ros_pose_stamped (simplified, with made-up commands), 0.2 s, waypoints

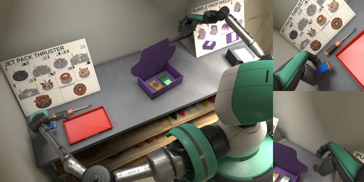R 655 -173 246, 7 48 -87, 97 17 17, 26, tips 15 27 124, 24 67 125, 6 67 125, -10 40 66, -21 39 59. L 503 644 82, 2 14 -99, -100 4 -2, 25, tips 15 -25 124, 24 -65 126, 7 -66 125, -10 -41 57, -21 -40 52. Base. Camera -149 503 1035, 55 -27 -79, -43 -90 1
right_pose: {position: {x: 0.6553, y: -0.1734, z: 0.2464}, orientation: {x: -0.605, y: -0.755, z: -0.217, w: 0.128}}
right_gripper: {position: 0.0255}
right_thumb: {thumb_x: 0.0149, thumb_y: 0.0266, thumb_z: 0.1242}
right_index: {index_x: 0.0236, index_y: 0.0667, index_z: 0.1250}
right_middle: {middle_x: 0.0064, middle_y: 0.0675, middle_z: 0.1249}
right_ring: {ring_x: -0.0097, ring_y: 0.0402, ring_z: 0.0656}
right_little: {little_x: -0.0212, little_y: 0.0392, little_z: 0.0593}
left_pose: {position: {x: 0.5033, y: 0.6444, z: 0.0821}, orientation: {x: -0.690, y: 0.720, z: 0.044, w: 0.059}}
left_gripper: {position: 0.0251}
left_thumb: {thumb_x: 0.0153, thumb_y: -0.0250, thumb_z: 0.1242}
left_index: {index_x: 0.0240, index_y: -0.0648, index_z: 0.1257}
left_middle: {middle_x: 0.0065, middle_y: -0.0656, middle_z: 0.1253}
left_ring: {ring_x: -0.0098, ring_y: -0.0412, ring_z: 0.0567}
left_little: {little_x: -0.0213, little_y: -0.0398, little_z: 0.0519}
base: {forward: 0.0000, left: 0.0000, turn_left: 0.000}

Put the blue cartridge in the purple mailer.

right_pose: {position: {x: 0.6553, y: -0.1734, z: 0.2462}, orientation: {x: -0.605, y: -0.755, z: -0.217, w: 0.128}}
right_gripper: {position: 0.0260}
right_thumb: {thumb_x: 0.0150, thumb_y: 0.0257, thumb_z: 0.1243}
right_index: {index_x: 0.0236, index_y: 0.0668, index_z: 0.1251}
right_middle: {middle_x: 0.0064, middle_y: 0.0676, middle_z: 0.1250}
right_ring: {ring_x: -0.0097, ring_y: 0.0403, ring_z: 0.0653}
right_little: {little_x: -0.0209, little_y: 0.0392, little_z: 0.0593}
left_pose: {position: {x: 0.5040, y: 0.6033, z: 0.1067}, orientation: {x: -0.661, y: 0.747, z: 0.042, w: 0.060}}
left_gripper: {position: 0.0106}
left_thumb: {thumb_x: 0.0170, thumb_y: -0.0404, thumb_z: 0.1206}
left_index: {index_x: 0.0229, index_y: -0.0561, index_z: 0.1235}
left_middle: {middle_x: 0.0057, middle_y: -0.0580, middle_z: 0.1221}
left_ring: {ring_x: -0.0106, ring_y: -0.0420, ring_z: 0.0561}
left_little: {little_x: -0.0212, little_y: -0.0405, little_z: 0.0513}
